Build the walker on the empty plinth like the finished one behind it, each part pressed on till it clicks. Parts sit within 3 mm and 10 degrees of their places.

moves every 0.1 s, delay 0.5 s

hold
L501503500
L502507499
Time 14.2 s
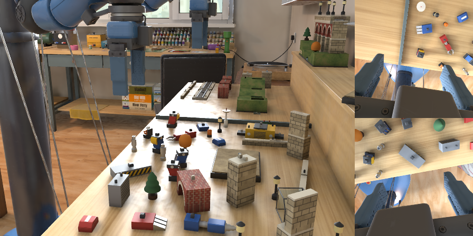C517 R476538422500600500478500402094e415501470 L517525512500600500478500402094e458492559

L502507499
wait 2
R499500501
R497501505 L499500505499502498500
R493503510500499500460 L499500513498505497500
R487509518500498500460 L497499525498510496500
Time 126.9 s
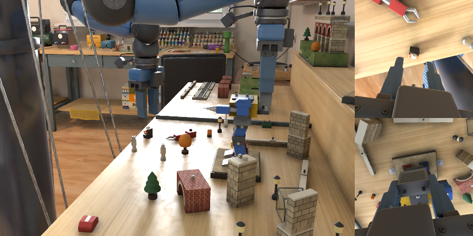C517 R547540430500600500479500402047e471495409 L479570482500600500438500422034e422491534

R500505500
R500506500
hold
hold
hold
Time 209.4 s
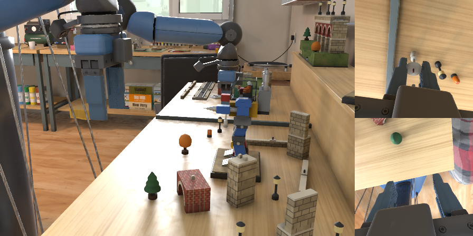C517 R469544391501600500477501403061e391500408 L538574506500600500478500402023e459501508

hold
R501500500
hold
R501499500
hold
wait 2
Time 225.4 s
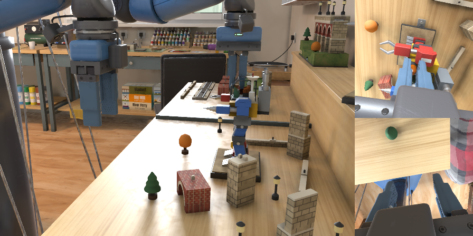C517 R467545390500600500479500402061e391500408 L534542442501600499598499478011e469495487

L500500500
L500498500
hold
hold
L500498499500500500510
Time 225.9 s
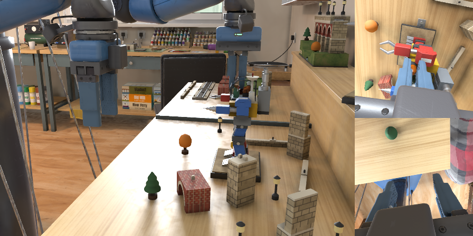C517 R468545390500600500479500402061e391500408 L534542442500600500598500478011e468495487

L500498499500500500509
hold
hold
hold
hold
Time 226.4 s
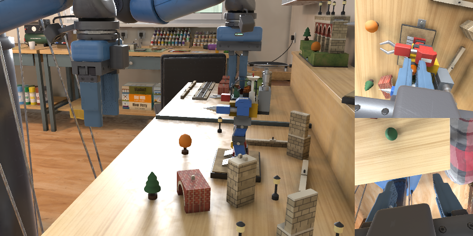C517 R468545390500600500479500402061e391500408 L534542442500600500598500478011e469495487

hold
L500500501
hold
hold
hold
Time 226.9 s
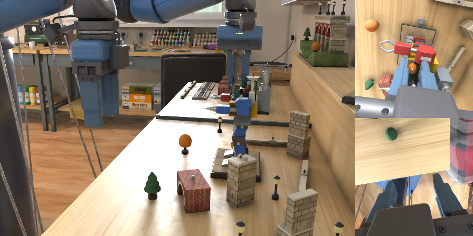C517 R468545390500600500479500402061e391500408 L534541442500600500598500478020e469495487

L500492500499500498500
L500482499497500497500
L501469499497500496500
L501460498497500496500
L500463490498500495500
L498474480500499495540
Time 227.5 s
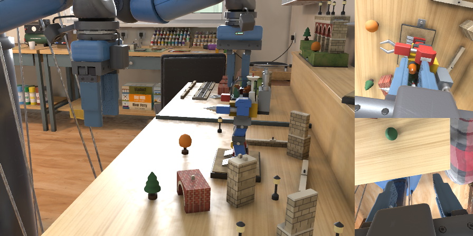C517 R468545390500600500479500402061e391500408 L534540442501600499598499478020e468495487

L495487466504499498540
L493496454508500500540
L492499447511500501540
L491500445512499502540
L491499448512499502540
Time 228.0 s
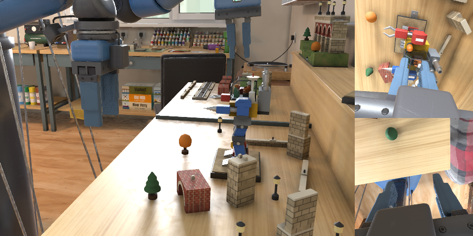C517 R468545390500600500479500402061e391500408 L534522438510599495597489479020e469494484

L492499454510500501530
L493499468508500501500
L495499481506500502500
L498499492
hold
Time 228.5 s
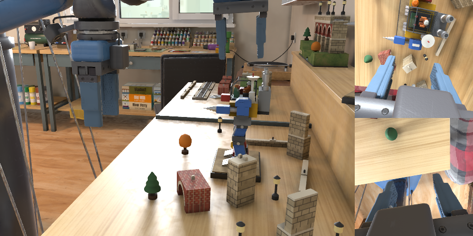C517 R468545390500600500479500402061e391500408 L529521407507598518598497478060e475480461

L500501501500500500500
hold
hold
hold
hold
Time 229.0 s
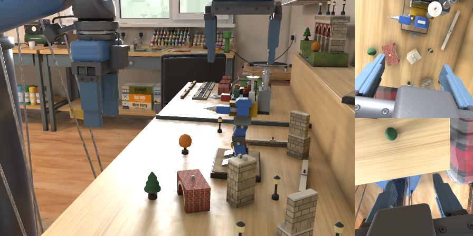C517 R468545390500600500479500402061e391500408 L527521400506597525598500478090e478469450

hold
hold
hold
hold
hold
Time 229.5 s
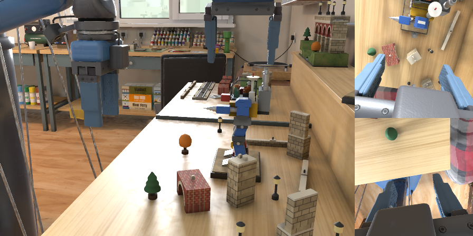C517 R468545390500600500479500402061e391500408 L527521400506597525598500478090e478469450

hold
hold
hold
hold
hold
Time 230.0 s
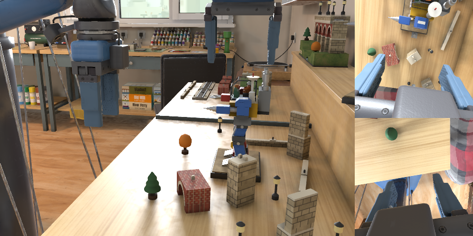C517 R468545390500600500479500402061e391500408 L527521400506597525598500478090e478469450

hold
hold
hold
hold
hold
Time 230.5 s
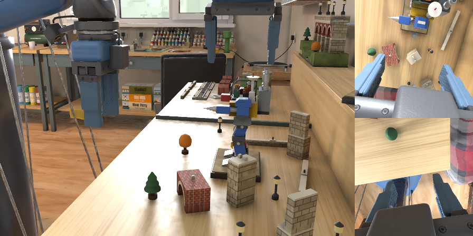C517 R468545390500600500479500402061e391500408 L527521400506597525598500478090e478469450

done
